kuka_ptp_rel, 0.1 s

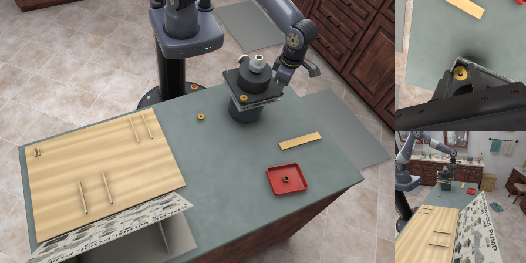R joints -21 46 64 0 70 -21, 572 199 1034, 0 0 -100, 67 -74 0, 34. Torso joints 570. Base. Camera 1113 -317 1782, -51 21 -83, 33 94 3

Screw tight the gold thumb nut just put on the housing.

PTP_REL {A1 0.02, A2 -0.02, A3 -0.01, A4 0.01, A5 0.03, A6 -11.53}
